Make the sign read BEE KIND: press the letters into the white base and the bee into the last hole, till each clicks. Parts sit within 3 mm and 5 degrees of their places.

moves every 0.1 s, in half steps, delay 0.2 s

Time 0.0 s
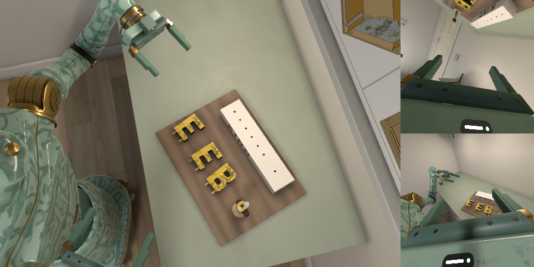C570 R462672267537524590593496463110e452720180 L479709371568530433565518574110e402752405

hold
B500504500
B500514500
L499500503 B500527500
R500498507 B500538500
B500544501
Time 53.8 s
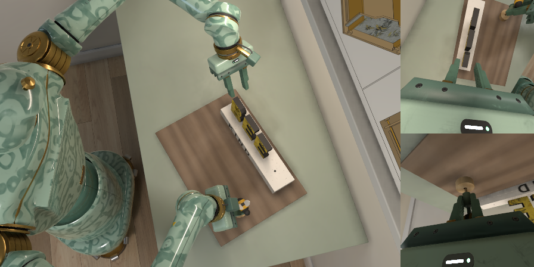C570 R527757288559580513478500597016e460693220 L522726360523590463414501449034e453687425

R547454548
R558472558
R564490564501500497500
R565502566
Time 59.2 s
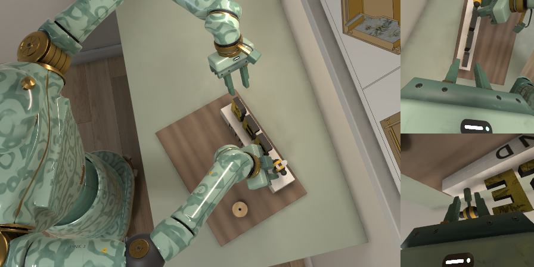C570 R544750313559579513479500598033e468694249 L522726360523590463414500449034e453687425

R464406492
R472412494
R481432496
R487458499
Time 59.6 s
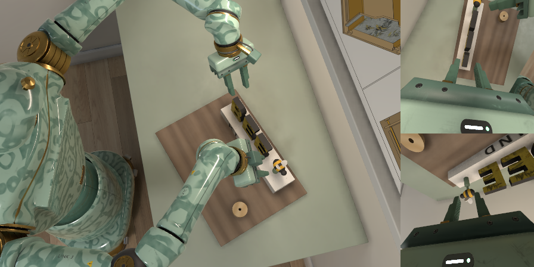C570 R537733311560579513479500598033e464681243 L522726360523590463414500449034e453687425

R494480499
hold
hold
hold
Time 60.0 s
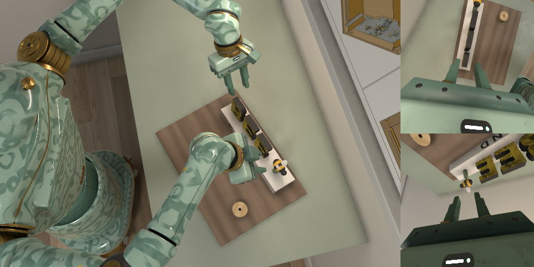C570 R535726311559579513479500598033e463677243 L522726360523590463414500449034e453687425

R498498501
hold
hold
hold
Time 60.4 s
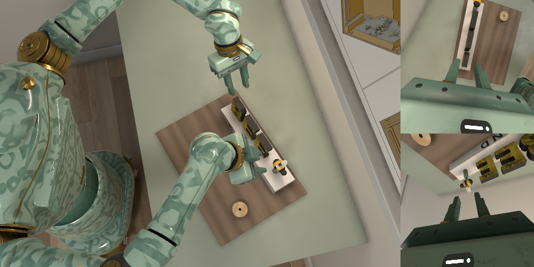C570 R535726311559579513479500598033e463677243 L522726360523590463414501449034e453687425

hold
hold
hold
hold
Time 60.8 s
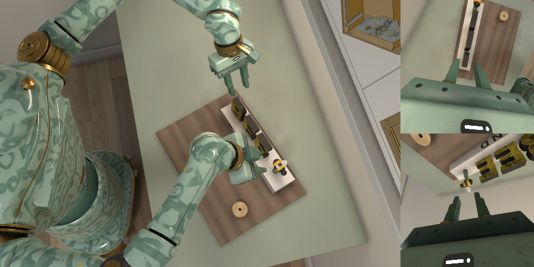C570 R535726311559579513479500598033e463677243 L522726360523590463414501449034e453687425

done
